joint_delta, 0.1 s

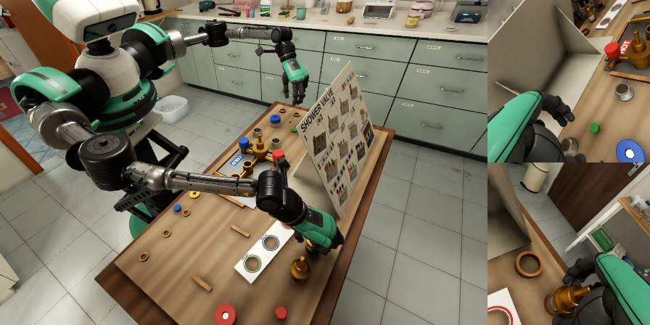R joints 95 25 -94 38 89 -46 5, 760 -238 59, 0 1 -100, 99 17 0, 47, tips 15 16 124, 24 77 125, 6 78 125, -10 40 66, -22 39 60. L joints 95 62 -80 87 101 -61 -24, 596 272 144, 0 0 -100, -70 71 0, 47, tips 15 -15 124, 23 -77 125, 6 -78 125, -10 -40 66, -21 -39 59. Torso joints 205. Base. Camera 738 -545 604, -30 66 -69, 94 34 -8

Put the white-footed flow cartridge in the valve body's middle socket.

R500500500500500500500491t501505500i500496500m500496500r500500499l500500500 Lt500500500i500500500m500500500r500500500l500500500 B500500500
